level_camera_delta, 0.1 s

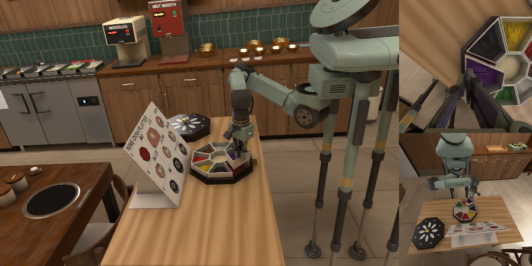R 104 632 981, -1 100 3, -64 -3 77, 3. Base. Camera 731, -5 46 89, 99 10 0

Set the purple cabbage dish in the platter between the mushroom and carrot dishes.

R500501498499499501497
